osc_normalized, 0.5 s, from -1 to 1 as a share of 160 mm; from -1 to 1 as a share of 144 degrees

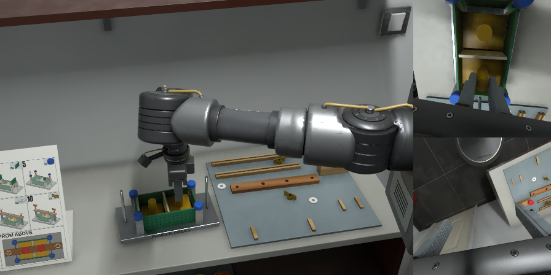R 381 -62 450, 0 0 -100, 0 100 0, 110. L 377 626 88, 0 0 -100, 100 9 0, 20. Base. Camera -712 527 1066, 81 2 -59, 1 -100 -1

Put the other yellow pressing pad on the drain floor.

[0.000, 0.000, 0.000, 0.000, 0.000, 0.000, -1.00, -0.003, 0.001, -0.086, 0.000, 0.000, 0.000, 0.99, 0.000, 0.000, 0.000]
